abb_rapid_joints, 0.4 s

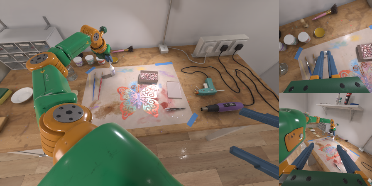R joints 30 43 7 117 -53 89 -39, 285 -77 323, -6 97 -23, 99 8 7, 80. L joints 57 80 -55 69 -106 66 21, 404 514 120, 37 24 -90, 52 -85 -1, 11. Torso joints 739. Camera 108 46 546, 44 35 -83, 63 -78 0
T_ROB_R: MoveAbsJ [30.1,42.7,7.2,117.5,-53.1,89.3,-38.8], vmax, fine, tool0;
T_ROB_R: g_MoveTo 80.0;
T_ROB_L: MoveAbsJ [57.5,79.8,-55.3,69.1,-105.7,65.7,20.7], vmax, fine, tool0;
T_ROB_L: g_MoveTo 11.2;
Set_torso [738.8];

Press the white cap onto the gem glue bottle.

T_ROB_L: MoveAbsJ [55.9,79.7,-56.0,69.1,-105.5,63.7,21.7], vmax, fine, tool0;
T_ROB_L: g_MoveTo 0.4;
